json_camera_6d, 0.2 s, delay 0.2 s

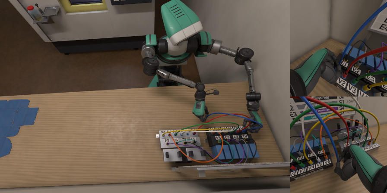R 399 145 901, 57 65 51, -55 76 -35, 0, tips 18 37 107, 19 53 108, 6 45 62, -10 43 56, -22 41 51. L 648 218 881, -44 79 41, -74 -59 33, 0, tips 18 -39 106, 19 -53 108, 7 -46 63, -10 -43 55, -22 -42 51. Base. Camera 1003, -5 -45 -89
{"right": {"position": [0.399, 0.145, 0.901], "rotation": [0.608, 0.083, -0.790, -0.553, 0.758, -0.345], "gripper": 0.000, "thumb": [0.018, 0.037, 0.107], "index": [0.019, 0.053, 0.108], "middle": [0.006, 0.045, 0.062], "ring": [-0.010, 0.043, 0.056], "little": [-0.022, 0.041, 0.051]}, "left": {"position": [0.648, 0.218, 0.881], "rotation": [-0.509, 0.158, -0.846, -0.738, -0.586, 0.334], "gripper": 0.000, "thumb": [0.018, -0.039, 0.106], "index": [0.019, -0.053, 0.108], "middle": [0.007, -0.046, 0.063], "ring": [-0.010, -0.043, 0.055], "little": [-0.022, -0.042, 0.051]}, "base": [0.000, 0.000, 0.000]}

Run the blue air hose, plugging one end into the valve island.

{"right": {"position": [0.399, 0.145, 0.901], "rotation": [0.608, 0.084, -0.789, -0.553, 0.758, -0.345], "gripper": 0.000, "thumb": [0.019, 0.049, 0.101], "index": [0.021, 0.041, 0.101], "middle": [0.006, 0.044, 0.063], "ring": [-0.010, 0.043, 0.056], "little": [-0.022, 0.042, 0.050]}, "left": {"position": [0.655, 0.224, 0.892], "rotation": [-0.506, 0.169, -0.846, -0.744, -0.582, 0.329], "gripper": 0.000, "thumb": [0.021, -0.060, 0.092], "index": [0.024, -0.033, 0.093], "middle": [0.007, -0.045, 0.062], "ring": [-0.010, -0.043, 0.056], "little": [-0.022, -0.042, 0.050]}, "base": [0.000, 0.000, 0.000]}
